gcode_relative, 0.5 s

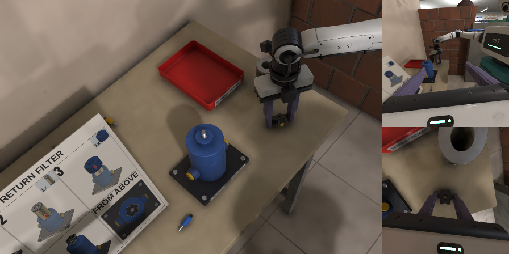R 490 -345 869, -5 4 -100, -66 -75 0, 51. L 445 182 1128, -7 -98 -20, -99 5 11, 128. Camera 305 171 1695, 38 -38 -84, -81 -57 -12

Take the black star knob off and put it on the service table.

T1 G91 G1 X-3.1 Y7.5 Z18.0 A-6.3 B-9.4 C6.6 S40.7
